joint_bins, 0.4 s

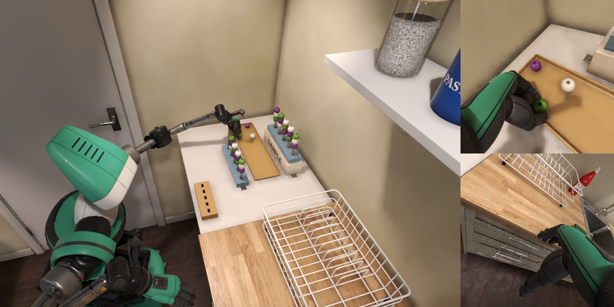R joints 79 118 -25 130 110 -74 26, 401 -356 93, 0 0 -100, 100 0 0, 96, tips 15 -12 123, 21 106 124, 4 106 125, -13 107 122, -28 104 102. L joints 98 54 -50 62 45 -86 75, 703 519 -8, 28 -22 -93, -33 -94 12, 14, tips 15 -24 124, 16 -63 126, 7 -43 73, -10 -41 64, -21 -39 58. Torso joints 101. Base. Camera 541 -723 988, 7 74 -67, 100 -9 0

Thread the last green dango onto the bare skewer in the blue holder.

128 128 128 128 128 128 128 255 128 128 128 128 128 128 128 128 128 128 128 128 128 128 128 135 125 129 125 127 123 124 0 128 128 128 128 129 127 128 128 126 128 128 126 128 128 127 128 128 128 128
